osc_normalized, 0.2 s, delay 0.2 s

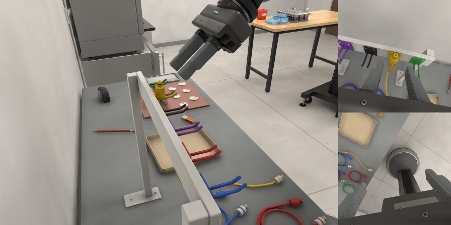R 384 48 518, 0 0 -100, 0 -100 0, 110. L 450 491 400, 53 54 -65, 71 -71 0, 40. Camera 255 879 561, 44 -74 -51, -88 -48 -6

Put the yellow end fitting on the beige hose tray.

[0.000, 0.000, 0.000, 0.000, 0.000, 0.000, -1.00, 0.061, 0.060, -0.077, 0.000, 0.000, 0.000, 0.41]
